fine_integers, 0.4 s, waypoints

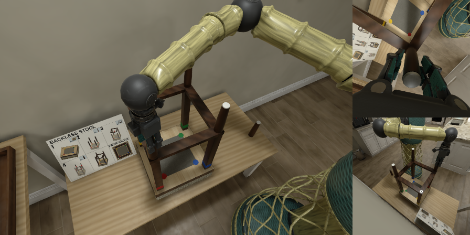R 797 -115 616, -1 0 -100, -71 71 0, 45. Base. Camera 688 198 1181, 4 -59 -80, -100 -8 1
79687,-11460,61617,11990,-28964,-30,4493,0,0,0

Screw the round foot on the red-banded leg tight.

79700,-11444,61577,7371,-30472,-63,2696,20,1,2
